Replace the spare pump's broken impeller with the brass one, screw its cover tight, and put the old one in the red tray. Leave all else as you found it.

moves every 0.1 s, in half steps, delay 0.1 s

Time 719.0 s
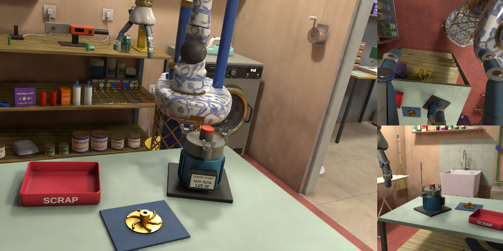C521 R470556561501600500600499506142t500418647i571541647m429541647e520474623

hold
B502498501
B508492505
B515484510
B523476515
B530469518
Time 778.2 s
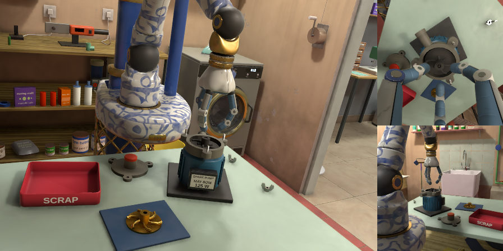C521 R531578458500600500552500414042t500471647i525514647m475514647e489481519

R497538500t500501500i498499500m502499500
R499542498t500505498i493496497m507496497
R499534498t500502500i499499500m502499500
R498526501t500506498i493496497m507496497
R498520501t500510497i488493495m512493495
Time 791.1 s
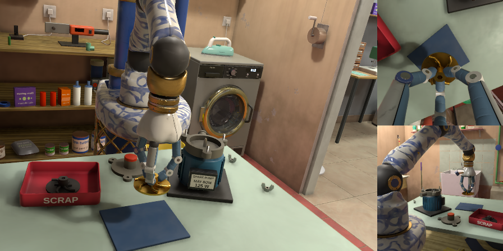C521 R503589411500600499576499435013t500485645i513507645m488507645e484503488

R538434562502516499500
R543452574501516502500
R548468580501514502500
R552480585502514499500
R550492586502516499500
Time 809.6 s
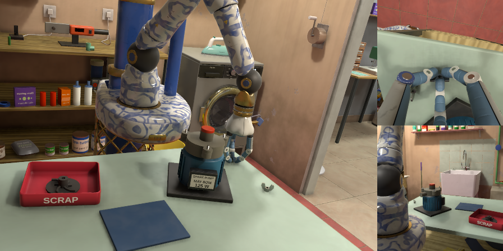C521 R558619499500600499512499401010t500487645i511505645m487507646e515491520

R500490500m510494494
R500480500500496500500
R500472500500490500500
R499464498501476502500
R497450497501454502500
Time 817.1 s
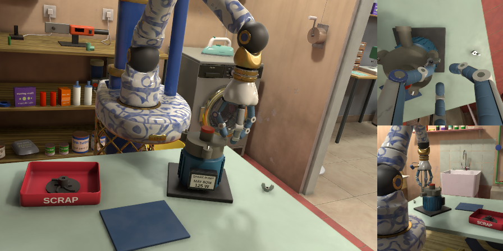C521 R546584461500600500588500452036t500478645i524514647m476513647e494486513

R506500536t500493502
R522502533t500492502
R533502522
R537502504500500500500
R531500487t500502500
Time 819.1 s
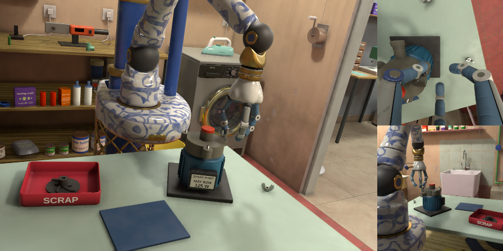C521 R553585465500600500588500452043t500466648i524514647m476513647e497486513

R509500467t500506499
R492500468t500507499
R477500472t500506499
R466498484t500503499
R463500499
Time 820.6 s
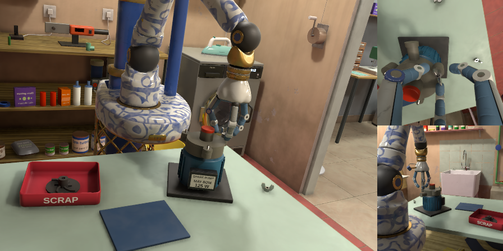C521 R544585466500600500588500452040t500471647i524514647m476513647e492483516

hold
hold
R496500498500516500500t500506500i495497500m505497500
R495500497500530500500t500512500i490495500m510494500
R496500498500522500500t500513500i489494500m511494500
Rt500503499i497498499m504498499
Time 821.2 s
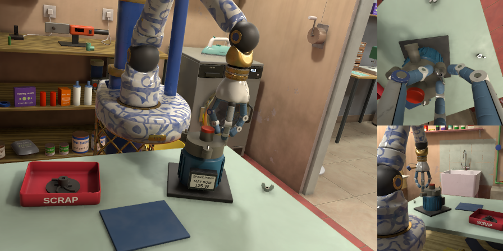C521 R543585466500600500580500440021t500482647i517510647m484509647e493483517

Rt500507497i492495496m509495496
Rt500501500i499499500m501500500
Rt500505499i495497499m505497498
R500500500500506500500t500507497i491495496m509496496
R500500500500542500500t500510495i487493493m512493493
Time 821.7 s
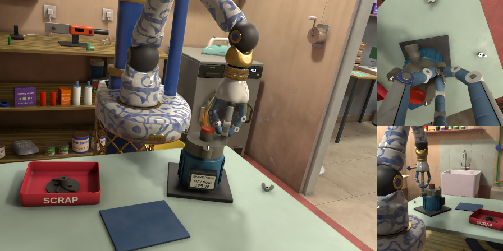C521 R543585466500600500579500438011t500486646i513507646m489506645e493483517

R501500502499578498500
R500500503499594498500m510495494
R500500503499598498500i489493494
R501500502500598500500m509496495
R503500503500598500500
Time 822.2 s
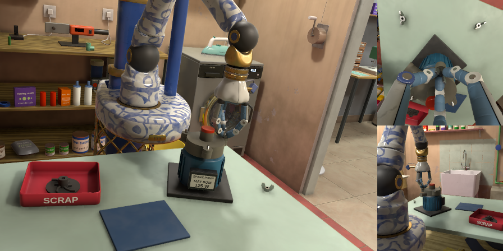C521 R543585466500600500505500400008t500487645i512507645m491504644e496483520

R504500502499598498500
R504500502499598498500
R504500502499598498500i490493494m508497496
R503500500499598498500t500503498i495496497m502500499
R504500499500598497500
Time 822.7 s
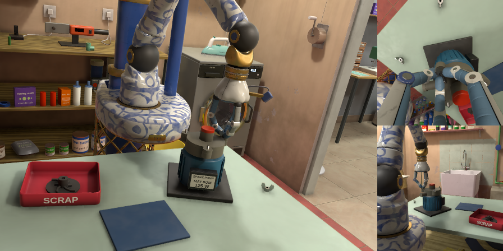C521 R543585467500600500423499437009t500487645i513507646m491505644e499483522

R504500499499598498500t500502499i495497498
R503500497499598498500
R505500496499592498500t500503499i492497497m503498499
R502500493500558500500t500504498i490496495m503498498
R499500493500520500500t500505498i488496494m504498498
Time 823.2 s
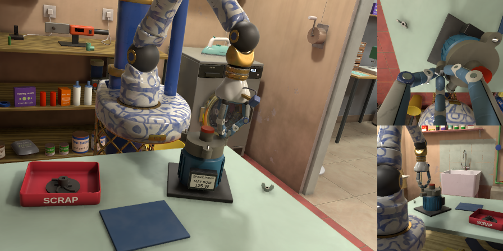C521 R544585467500600500401500511009t500488645i517507647m494504643e501483524

R499500493i486495494m504497498
Rt500506497i485495493m504497498
R499500493500496500500
R499500493500478500500t500502498i489497495m499500500
R499500493500458500500t500494501i497501499m491505503
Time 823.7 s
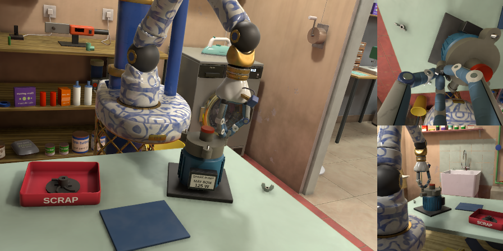C521 R544585467499600500400499506008t500488645i516507646m494503642e501483524

R499498493500450500500t500489501i503504500m486508504
R501498494499452498500t500489502i505504501m486509504
R500500497499468498500t500491501m492505502
R499500498500488500500t500496501
Rt500499500i501501500
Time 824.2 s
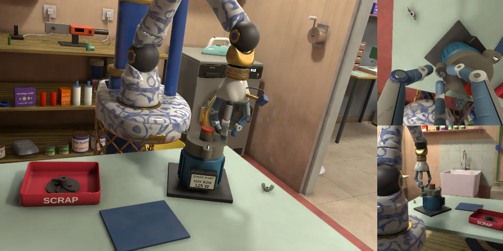C521 R544585466500600500404500473031t500475647i520511647m480511646e500483523

Rt500501500
R498496501t500503500i499499500m501500500
R498476501t500503499i496498499m504498499
R506456501500492500500t500502500i499499500m501500500
R532452495500458500500t500504499i495498498m504498499
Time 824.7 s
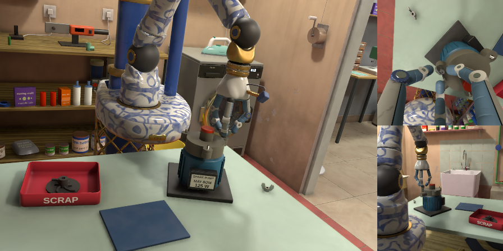C521 R544580466500600500404500471026t500478646i518510646m482510646e499482525

R561464489501422502500t500500501i501501500m499500500
R585482484501404502500t500499500
R595500484501400502500i502501501m498501501e542538450
R593524483500400500500
R585548484500398500500
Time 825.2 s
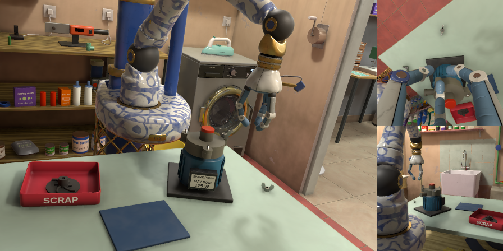C521 R566577462499600500461500408027t500478646i519511646m481511647e508490514

R568570488500398500500
R548586492500400500500
R529594494500402497500
R517594496500406497500
R509578498500420500500
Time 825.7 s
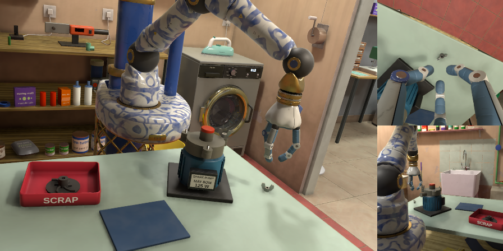C521 R578600460500600500552500414028t500478646i519511647m481511647e517504502

R504560499500440500500
R500532500499468498500
R497510500499490498500
R498500501
hold
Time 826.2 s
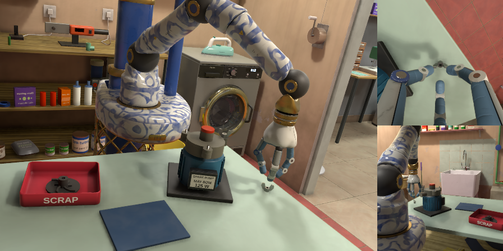C521 R579609460500600500574500433028t500478646i519511647m481511647e518508499

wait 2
R500520500
R501540502
R501542502
R500534500
R500524500
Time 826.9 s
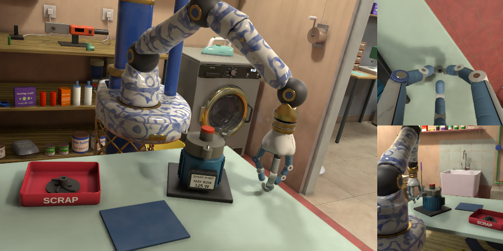C521 R579616461500600500574500432028t500478646i519511647m481511647e520512497

R500516500
hold
R498502501
hold
R500500500
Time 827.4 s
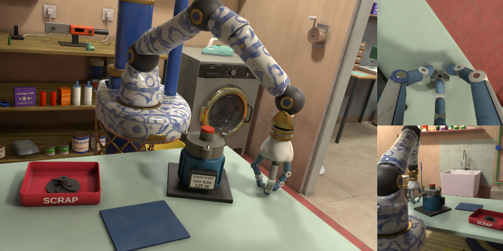C521 R579619460500600500574500432027t500478646i518511647m481511647e520512497

Rt500502500i498498500m503499500
Rt500508500i493496500m508496500
Rt500502500i498499499m502499499
Rt500504498i494496497m506496497
Rt500507497i490494495m510494495
Rt500509497i489494495m511493495
hold
